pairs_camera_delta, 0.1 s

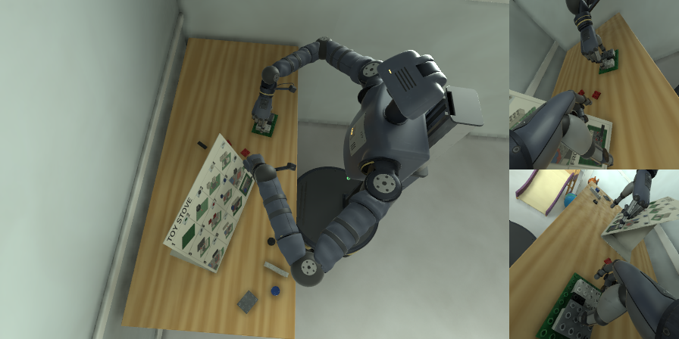R 43 -211 1368, -4 39 92, -27 88 -38, 49, tips 16 3 125, 15 90 125, 6 44 74, -10 40 66, -21 39 60. L 12 10 1197, -4 43 90, 28 87 -41, 72, tips 15 12 123, 15 -105 124, 6 -44 79, -10 -40 66, -22 -39 60. Base. Camera 1186, 4 -43 -90

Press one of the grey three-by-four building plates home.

R: position x=+1 y=+7 z=+21 rotation rx=-2.8 ry=-0.3 rz=-0.6 grip=-15 thumb thumb_x=-2 thumb_y=+10 thumb_z=+1 index index_x=+0 index_y=+0 index_z=+0 middle middle_x=+0 middle_y=+0 middle_z=+0 ring ring_x=+0 ring_y=+0 ring_z=+0 little little_x=+0 little_y=+0 little_z=+0 | L: position x=-3 y=-1 z=+2 rotation rx=-0.2 ry=+0.2 rz=-0.1 grip=-2 thumb thumb_x=+0 thumb_y=-3 thumb_z=+1 index index_x=+0 index_y=+0 index_z=+0 middle middle_x=+0 middle_y=+0 middle_z=-5 ring ring_x=+0 ring_y=+0 ring_z=+0 little little_x=+0 little_y=+0 little_z=+0 | base forward=+0 left=+0 turn_left=+0.0
